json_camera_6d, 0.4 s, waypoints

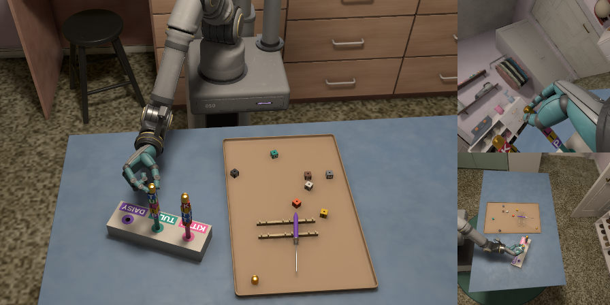R -161 71 1101, 52 63 -57, -85 36 -38, 3, tips 11 28 104, 13 50 105, 5 37 58. Base. Camera 1852, 0 -70 -71
{"arm": {"position": [-0.161, 0.071, 1.101], "rotation": [0.033, -0.681, -0.731, -0.851, 0.365, -0.378], "gripper": 0.003, "thumb": [0.011, 0.028, 0.104], "index": [0.013, 0.050, 0.105], "middle": [0.005, 0.037, 0.058]}, "base": [0.000, 0.000, 0.000]}

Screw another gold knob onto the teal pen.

{"arm": {"position": [-0.156, 0.069, 1.103], "rotation": [-0.008, -0.669, -0.744, -0.976, -0.156, 0.151], "gripper": 0.000, "thumb": [0.013, 0.037, 0.100], "index": [0.015, 0.039, 0.101], "middle": [0.005, 0.037, 0.055]}, "base": [0.000, 0.000, 0.000]}
